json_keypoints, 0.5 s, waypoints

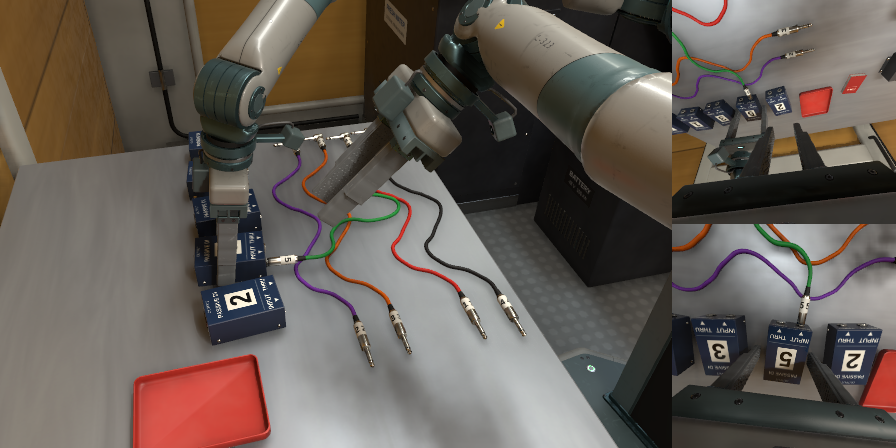R 749 -256 28, 14 -3 -99, 21 98 0, 86. L 640 -111 196, 66 -15 -74, 22 98 0, 36. Camera 838 404 610, -29 -72 -63, -93 37 0
{"right": {"points": [732.4, -251.9, 146.8, 737.6, -307.5, 28.1, 760.3, -204.0, 27.9]}, "left": {"points": [561.4, -93.0, 284.3, 646.3, -83.2, 195.5, 634.1, -137.9, 195.5]}}

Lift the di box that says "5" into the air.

{"right": {"points": [733.1, -251.8, 144.6, 744.8, -277.5, 25.8, 754.5, -233.2, 25.9]}, "left": {"points": [561.4, -92.9, 284.3, 646.4, -83.2, 195.6, 634.2, -137.8, 195.5]}}
